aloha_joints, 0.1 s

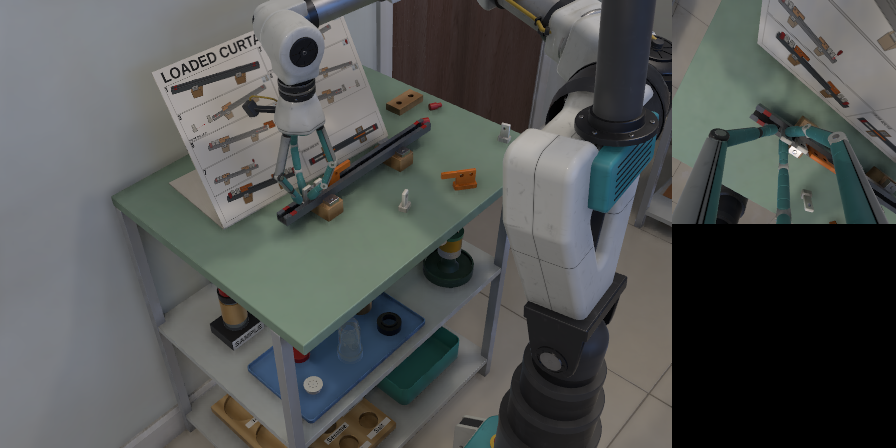R joints 107 25 -101 95 -82 82 -22, 514 6 64, 0 1 -100, 1 -100 -1, 11, tips 0 -18 199, 8 4 200, -8 4 200. Torso joints 256. Camera -194 716 864, 50 -56 -66, -77 -64 -4
[1.861, 0.436, -1.757, 1.662, -1.432, 1.438, -0.378, 0.06, 0.000, -0.018, 0.199, 0.008, 0.004, 0.200, -0.008, 0.004, 0.200, 0.256]

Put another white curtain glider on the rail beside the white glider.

[1.862, 0.442, -1.758, 1.664, -1.431, 1.441, -0.383, 0.00, 0.000, -0.018, 0.200, 0.001, 0.003, 0.197, -0.002, 0.003, 0.198, 0.256]
